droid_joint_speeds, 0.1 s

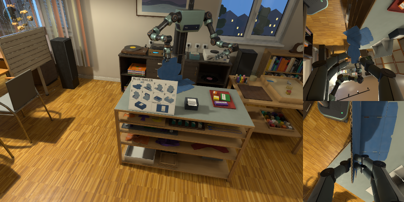R joints -2 55 107 56 -98 -2, 408 -452 1077, 0 0 -100, 96 28 0, 0, tips 0 -7 145, 12 7 146, -12 6 146. L joints 28 13 67 70 -106 163, 524 148 1088, -16 -84 -53, 93 -30 20, 30, tips 0 24 146, 12 -23 147, -12 -23 146. Torso joints 921. Base. Camera 2114 -1296 1754, -78 32 -54, 35 93 3

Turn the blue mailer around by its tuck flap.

[0.05, 0.00, -0.11, 0.01, 0.02, -0.78, 1.00, 0.000, 0.000, 0.000, 0.000, 0.000, 0.000, 0.000, 0.000, 0.000, 0.00, 0.00, 0.01, 0.00, 0.00, 0.01, 0.76, 0.000, 0.000, 0.000, 0.000, 0.000, 0.000, 0.000, 0.000, 0.000, 0.000, 0.000, 0.000, 0.00]
